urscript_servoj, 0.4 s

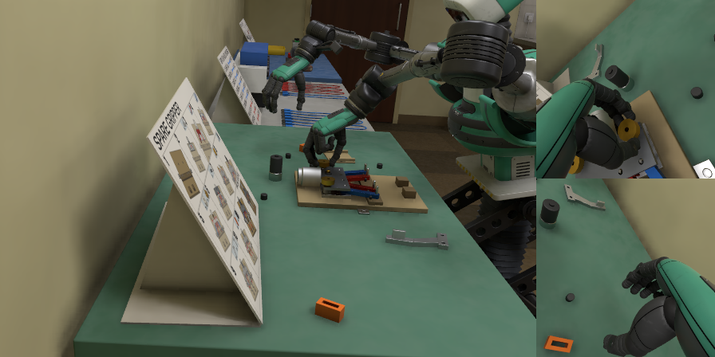R joints 106 57 -82 109 81 -66 23, 555 -151 128, 0 -1 -100, 86 51 -1, 67, tips 15 6 125, 21 88 126, 4 88 126, -12 88 122, -28 90 109. L joints 131 42 -118 130 63 -70 94, 467 85 55, 0 1 -100, -100 -1 0, 22, tips 15 -29 124, 24 -66 125, 6 -67 125, -10 -40 59, -21 -40 54. Torso joints 180. Base. Camera 617 1288 446, -2 -94 -35, -100 0 5
servoj([1.8455, 0.9984, -1.4378, 1.8947, 1.4172, -1.1505, 0.4052]) # right
rq_move(78) # right
set_thumb([0.015, 0.006, 0.125]) # right
set_index([0.021, 0.088, 0.126]) # right
set_middle([0.004, 0.088, 0.126]) # right
set_ring([-0.012, 0.088, 0.122]) # right
set_little([-0.028, 0.090, 0.109]) # right
servoj([2.2855, 0.7394, -2.0659, 2.2614, 1.0945, -1.2155, 1.6449]) # left
rq_move(197) # left
set_thumb([0.015, -0.029, 0.124]) # left
set_index([0.024, -0.066, 0.125]) # left
set_middle([0.006, -0.067, 0.125]) # left
set_ring([-0.010, -0.040, 0.059]) # left
set_little([-0.021, -0.040, 0.054]) # left
set_torso([0.180])
set_base([0.000, 0.000, 0.0000])

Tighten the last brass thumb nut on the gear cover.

servoj([1.8444, 0.9994, -1.4386, 1.8959, 1.4162, -1.1498, 0.4056]) # right
rq_move(79) # right
set_thumb([0.015, 0.006, 0.124]) # right
set_index([0.021, 0.087, 0.126]) # right
set_middle([0.004, 0.087, 0.126]) # right
servoj([2.3028, 0.9474, -2.1344, 2.1989, 1.3975, -0.7265, 0.5856]) # left
rq_move(236) # left
set_thumb([0.016, -0.048, 0.118]) # left
set_index([0.023, -0.056, 0.123]) # left
set_middle([0.006, -0.057, 0.122]) # left
set_ring([-0.010, -0.042, 0.056]) # left
set_little([-0.021, -0.042, 0.051]) # left
set_base([0.000, 0.000, -0.0001])
